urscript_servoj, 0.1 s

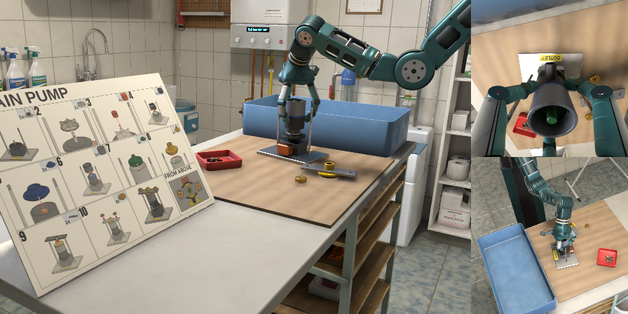R joints -25 31 85 -31 -89 -134, 555 163 121, 0 0 -100, -89 46 0, 50, tips 0 -30 152, 31 18 152, -30 18 152. Torso joints 811. Base. Camera -196 1160 371, 67 -68 -29, -71 -70 2
servoj([-0.4437, 0.5399, 1.4784, -0.5392, -1.5540, -2.3379])
rq_move(168)
set_thumb([0.000, -0.030, 0.152])
set_index([0.031, 0.018, 0.152])
set_middle([-0.030, 0.018, 0.152])
set_torso([0.811])
set_base([0.000, 0.000, 0.0000])

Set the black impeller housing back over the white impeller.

servoj([-0.4443, 0.5285, 1.4396, -0.5441, -1.5160, -2.3044])
rq_move(193)
set_thumb([0.000, -0.014, 0.146])
set_index([0.009, 0.007, 0.144])
set_middle([-0.009, 0.007, 0.144])
set_base([0.000, 0.000, 0.0002])
